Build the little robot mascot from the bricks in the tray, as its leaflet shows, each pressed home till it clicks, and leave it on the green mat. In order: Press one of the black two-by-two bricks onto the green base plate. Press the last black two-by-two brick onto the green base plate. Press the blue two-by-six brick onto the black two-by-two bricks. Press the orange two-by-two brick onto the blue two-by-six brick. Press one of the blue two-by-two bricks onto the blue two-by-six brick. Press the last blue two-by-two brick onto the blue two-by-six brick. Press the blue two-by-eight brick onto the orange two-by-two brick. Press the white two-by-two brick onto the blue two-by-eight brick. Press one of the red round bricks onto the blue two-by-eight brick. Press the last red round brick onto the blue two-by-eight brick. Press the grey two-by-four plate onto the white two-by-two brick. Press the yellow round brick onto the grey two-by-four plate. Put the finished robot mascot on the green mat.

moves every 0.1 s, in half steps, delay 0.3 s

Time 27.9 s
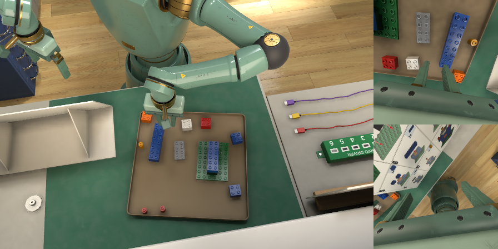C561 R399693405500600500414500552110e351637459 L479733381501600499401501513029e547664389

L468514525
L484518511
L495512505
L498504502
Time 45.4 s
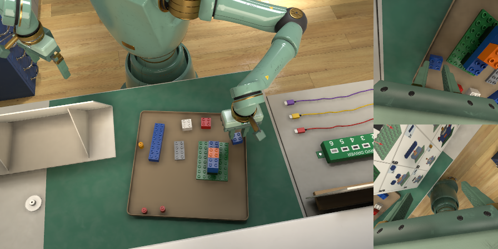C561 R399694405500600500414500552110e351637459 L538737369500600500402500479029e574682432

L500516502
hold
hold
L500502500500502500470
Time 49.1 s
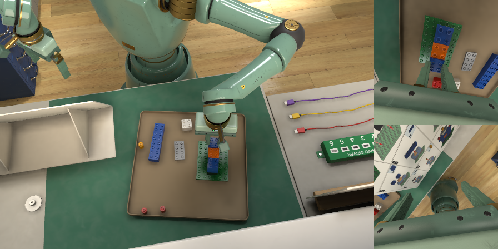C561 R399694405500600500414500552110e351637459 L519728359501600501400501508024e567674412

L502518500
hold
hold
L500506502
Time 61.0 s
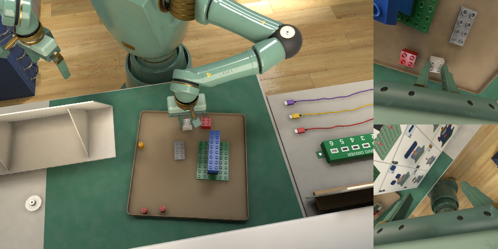C561 R399694405500600500414500552110e351637459 L498737382500600500400500490024e565674408

L535428448500510498500
L546440432502512498500
L549452421500514498500
L551458418500514498500
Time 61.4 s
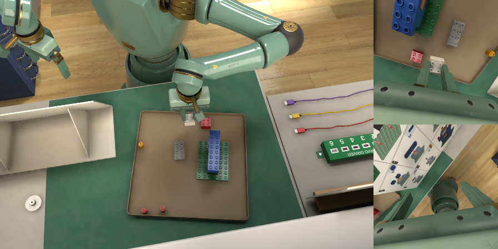C561 R399694405500600500414500552110e351637459 L503722376500600500400500494024e566673410

L551464420500512498500
L546484432498510498500
L534506446498508498500
L520520469
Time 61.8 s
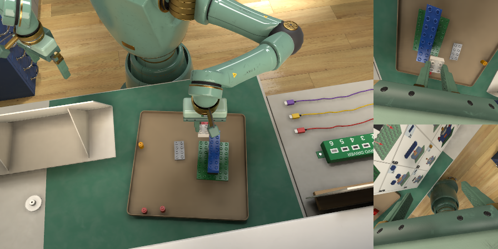C561 R399694405500600500414500552110e351637459 L514713359500600501400500504024e564672407

L508524488498502498500
L502516498
hold
hold
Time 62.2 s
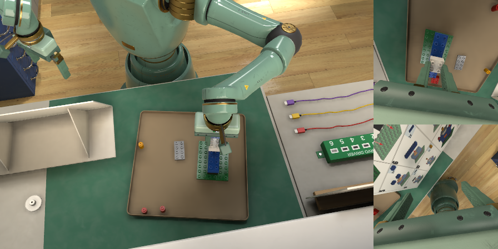C561 R399694405500600500414500552110e351637459 L519716352501600501400501508024e564672406

hold
L500502500
L502504500
L502504500
L500504502
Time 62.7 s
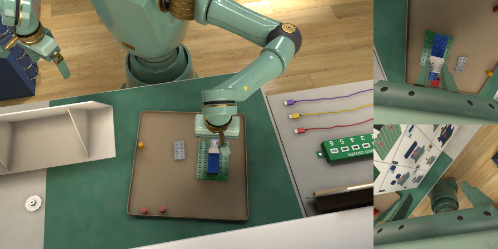C561 R399693405500600500414500552110e351637459 L519717351501600500400501508024e564672406

L500504502
L500504502
L500512500
L500518500
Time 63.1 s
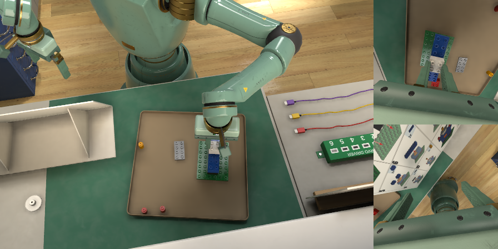C561 R399694405500600500414500552110e351637459 L519718351501600500400501508024e564672406

L500516500
hold
hold
L500506502
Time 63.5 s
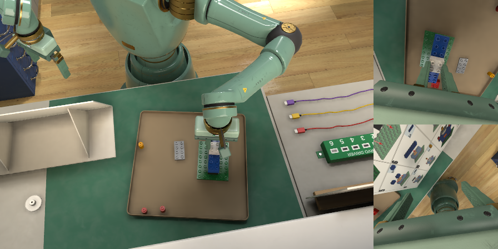C561 R399693406500600499414500551110e351637459 L519719351502600500400502508024e564672406

L502500502
L500498502
L500498502500500500514
L500498502500500500505
L500498500
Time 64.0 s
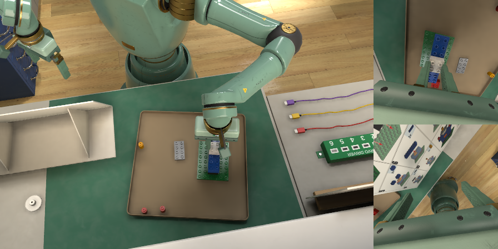C561 R399694405500600500414500552110e351637459 L519719351501600500400501508024e564672406

hold
L500496500
L500490502
L498482500
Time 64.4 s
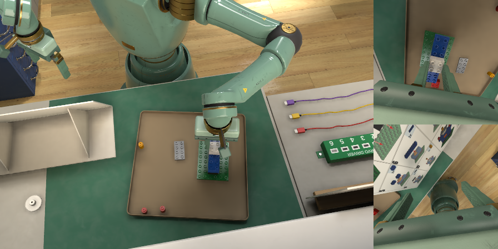C561 R399693405500600500414500552110e351637459 L519719351501600500400501508029e564672406

L487476488
L472478473
L453500456500502500500
L437524441500502500484
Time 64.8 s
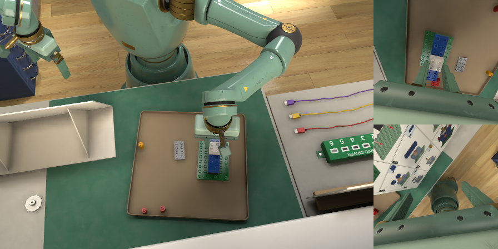C561 R399693405500600500414500552110e351637459 L518716350501600500400501508029e563671405

L430536434
L427538433498502500500
L430538434
L430538434e422504448
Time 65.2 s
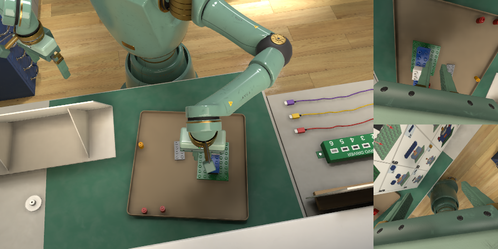C561 R399694405500600500414500552110e351637459 L506719338501600501400501508013e552671392

L430536434496502503500
L432534434
L442532444
L455528456
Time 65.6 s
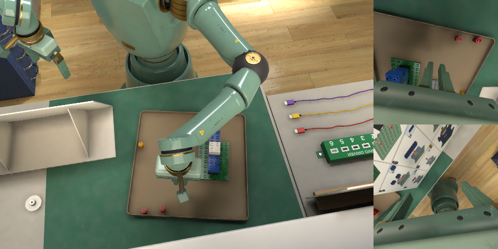C561 R399694405500600500414500552110e351637459 L490728324501600501400501510013e534672380

L472526473
L487524488
L497514496
hold
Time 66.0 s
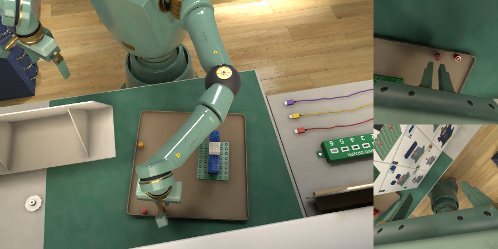C561 R399694405500600500414500552110e351637459 L481735314500600501400500510013e519675375

hold
hold
L504508499
L507516496
L505518497
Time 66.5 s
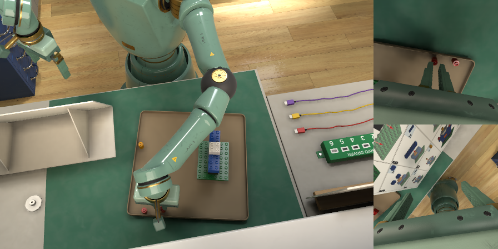C561 R399694405500600500414500552110e351637459 L480737314500600500400500510013e519676374

L502514500
L500508502
hold
hold
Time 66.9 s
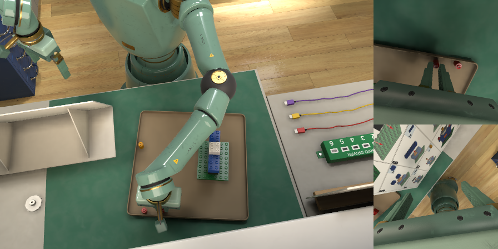C561 R399694405500600500414500552110e351637459 L481740313500600500400500510013e518678375

L500500502500500500486
hold
hold
hold
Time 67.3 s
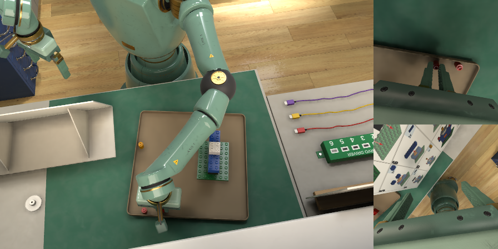C561 R399694405500600500414500552110e351637459 L481740313500600500400500510008e519678375

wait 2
L500488500
L502472502
L514450509
L533436522
L556436536
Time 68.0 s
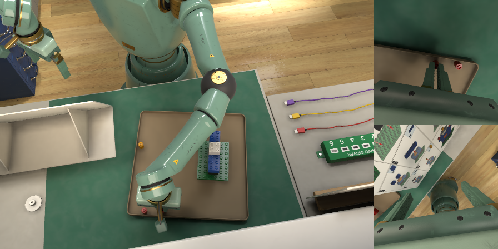C561 R399694405500600500414500552110e351637459 L481738313500600500401500510008e519677375

L574444546502498500500
L584448553
L586448554504498499500
L586448554
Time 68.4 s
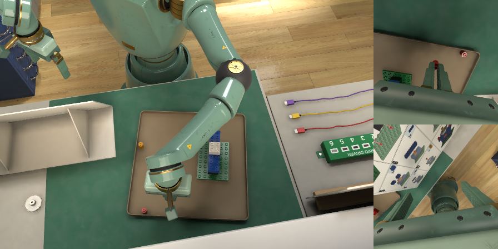C561 R399694405500600500414500552110e351637459 L492725320500600499400500509008e533672380

L584450553504498497500
L574456546
L561468539
L540492525
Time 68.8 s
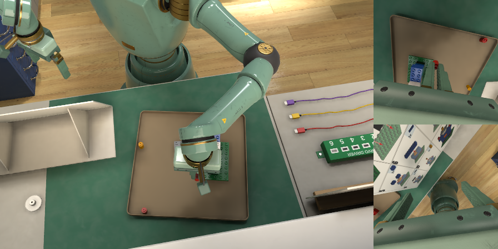C561 R399694405500600500414500552110e351637459 L510714331501600500400501508008e550669391

L521510514
L509512506
hold
hold
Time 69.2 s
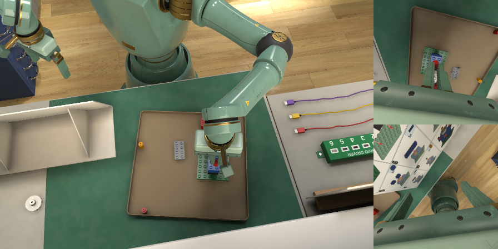C561 R399694405500600500414500552110e351637459 L519711337501600501400501508008e556670397

hold
L500504502
L500512502
L502520502
L502522500
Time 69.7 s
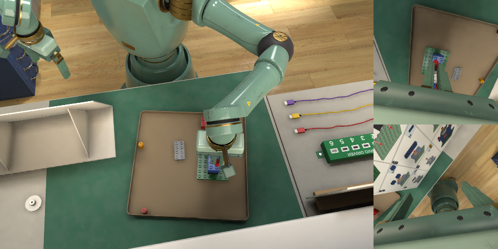C561 R399694405500600500414500552110e351637459 L520712337501600501400501508008e556670397

L500518500
L500512502
L500506502
L500504502
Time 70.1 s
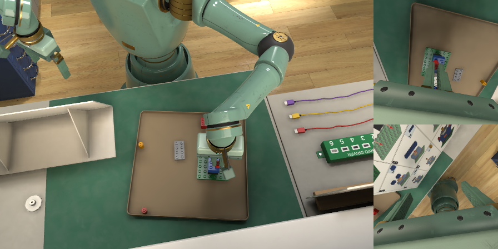C561 R399694405500600500414500552110e351637459 L520716337502600501400501508008e557671397

L500504500
L500504500
L500508500
L500514500
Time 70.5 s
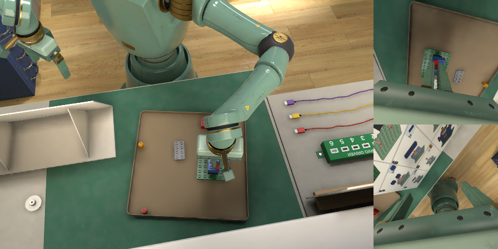C561 R399694405500600500414500552110e351637459 L520718337502600501400501508008e557671398

hold
hold
hold
L498506500
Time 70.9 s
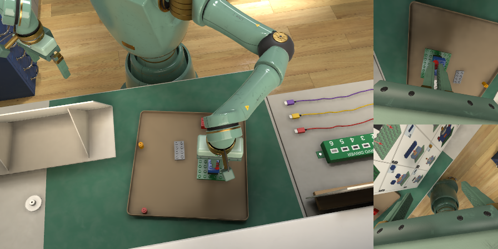C561 R399693406500600499414500551110e351637459 L520718337502600500400502508008e557671398

L498498500
L498496500
L500494500
hold
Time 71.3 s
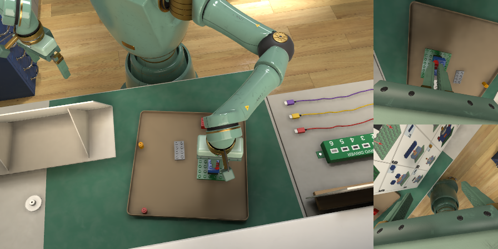C561 R399694405500600500414500552110e351637459 L520718337502600501400502508008e557671398

L500500502
hold
L500502500
hold
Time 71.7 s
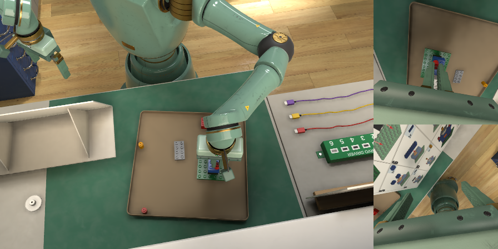C561 R399693405500600500414500552110e351637459 L520718337501600501400501508008e557671398

hold
L500500502
hold
hold
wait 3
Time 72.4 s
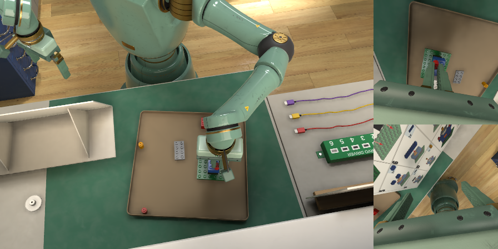C561 R399694405500600500414500552110e351637459 L520718337502600501400501508008e557671398

hold
L500502500
L500508500
L500512502
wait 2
L500502502
L500498502
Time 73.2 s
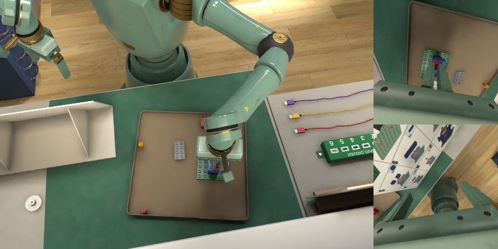C561 R399693405500600499414500552110e351637459 L520719337502600500400501508008e557671398

hold
L500498500500500500514
L500498500500500500505
hold
L500498502
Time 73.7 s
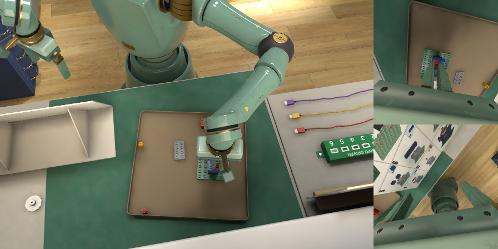C561 R399694405500600500414500552110e351637459 L520719337502600501400501508008e557671398

L500496502
L500490502
L498482500
L482476493
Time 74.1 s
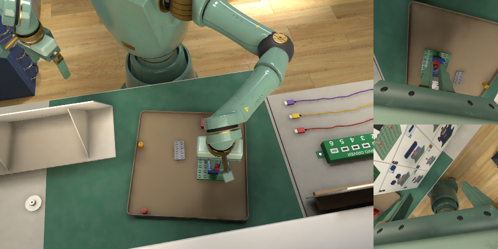C561 R399694405500600500414500552110e351637459 L520719337502600501400501508013e557671398

L460478483
L435500472e455488456
L415524462
L406534458498502500500
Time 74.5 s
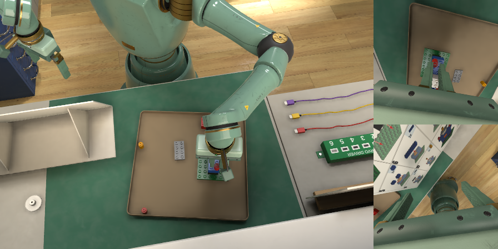C561 R399693405500600500414500552110e351637459 L517715336501600501400501508013e554670394

L406538460498502502500
L406536460
L406536460
L406538460498502502500
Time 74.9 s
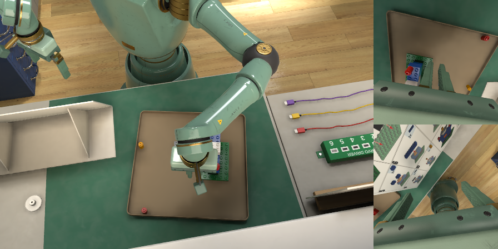C561 R399694405500600500414500552110e351637459 L499720327502600501400501509013e539670383

L408536459
L420532465496502501500
L435530472
L460528482
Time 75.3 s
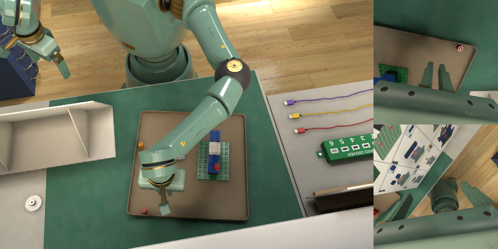C561 R399694405500600500414500552110e351637459 L479729318500600502400500509013e519673375

L480526492
L495516497
hold
hold
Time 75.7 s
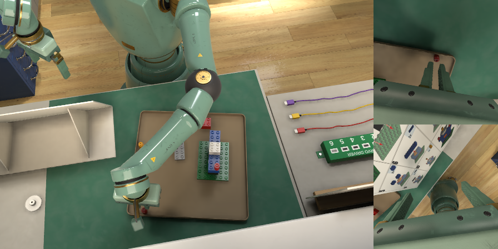C561 R399694405500600500414500552110e351637459 L467735313501600501400501510013e507676372

hold
L504506499
L509514496
L507518496
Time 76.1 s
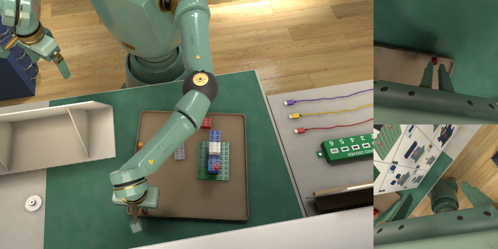C561 R399694405500600500414500552110e351637459 L467737313500600500401500510013e507677372

L502516500
L500510502
hold
hold
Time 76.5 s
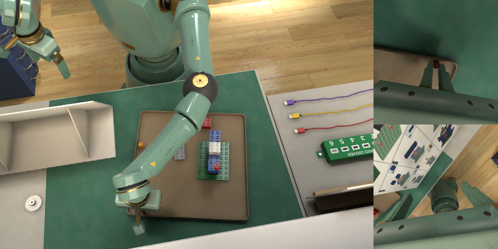C561 R399694405500600500414500552110e351637459 L468740312500600500401500510013e507678373

L500500500500500500487
hold
hold
hold
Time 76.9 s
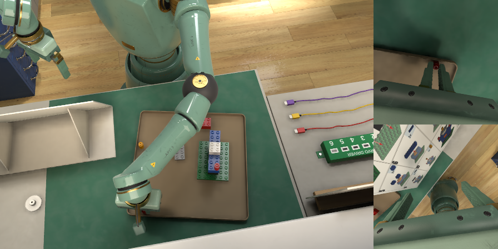C561 R399694405500600500414500552110e351637459 L468740312500600500400500510008e507679373

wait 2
L500486502
L503472504
L513452514
L527442525e553466508
L548446546
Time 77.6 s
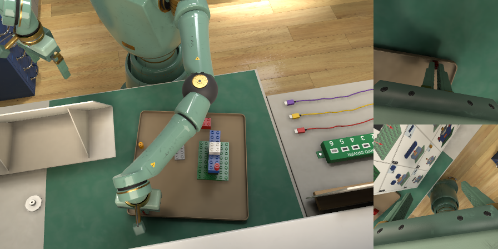C561 R399694405500600500414500552110e351637459 L468739312500600500401500510008e508677372

L564458565
L571464571504498499500
L574464573
L574464573
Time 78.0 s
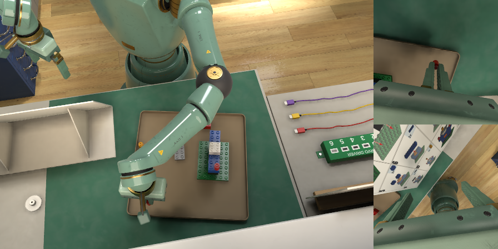C561 R399694405500600500414500552110e351637459 L475728319500600499401501510008e525671376

L574464573
L574464573
L573466571504498499500
L573466571
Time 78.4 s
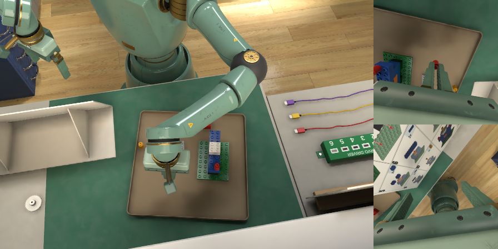C561 R399694405500600500414500552110e351637459 L491720335500600499400501509008e544669387

L573464571
L571464571502498498500
L569468570
L560486557
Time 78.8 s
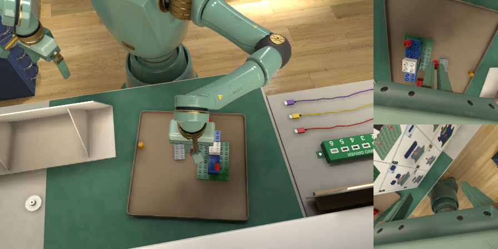C561 R399694405500600500414500552110e351637459 L506713350500600500400500508008e559670401

L545504544
L525518526e518512529
L510522510e507510513
L502516502e503506504
